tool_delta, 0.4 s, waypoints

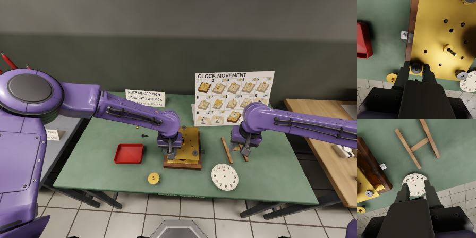R 245 549 296, 0 100 0, 97 0 -23, 38. L -34 602 313, 0 100 0, 100 0 -7, 33. Base. Head 0 50. Camera 696, 0 77 64, 100 0 0

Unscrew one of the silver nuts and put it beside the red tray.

R500500500 L500500500500500631500 B500500500
